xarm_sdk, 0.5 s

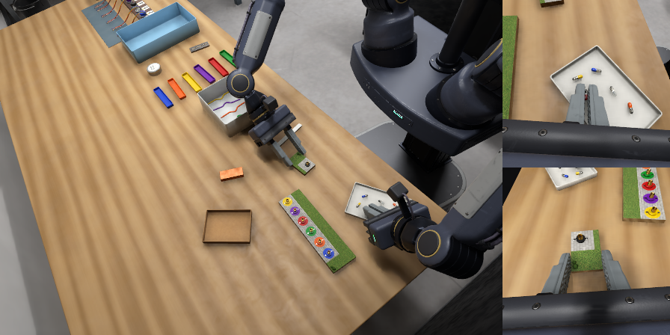R 517 66 16, -23 75 -62, 96 28 -1, 39. L 447 281 17, -5 -70 -71, -100 7 0, 4. Camera 738 479 691, -14 -54 -83, -89 43 -13
right.set_servo_cartesian([516.8, 65.7, 15.7, -179.5, -51.9, 106.0])
right.set_gripper_position(299)
left.set_servo_cartesian([446.7, 280.9, 17.4, 179.7, -44.9, -94.0])
left.set_gripper_position(30)

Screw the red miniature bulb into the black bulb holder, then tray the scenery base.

right.set_servo_cartesian([515.8, 64.1, 53.0, -179.3, -51.9, 102.8])
right.set_gripper_position(226)
left.set_servo_cartesian([448.1, 274.8, 43.1, 185.1, -44.7, -100.8])
left.set_gripper_position(0)
